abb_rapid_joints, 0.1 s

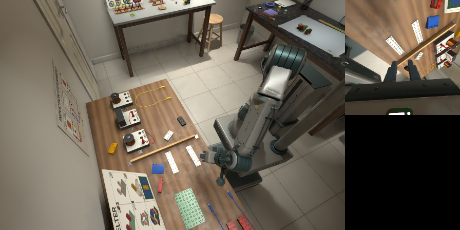R joints -20 7 23 132 -38 61 -1, 358 117 177, 20 -49 -85, 89 -27 37, 26. Torso joints 480. Base. Camera 597 372 957, -17 -55 -82, -96 29 0
MoveAbsJ [-19.8,7.1,23.3,132.0,-38.1,60.8,-0.7], vmax, fine, tool0;
g_MoveTo 26.3;
Set_torso [480.1];
Set_base [0.0,0.0,0.0];

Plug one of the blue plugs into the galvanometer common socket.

MoveAbsJ [-25.1,11.6,27.5,128.3,-36.4,67.7,-2.8], vmax, fine, tool0;
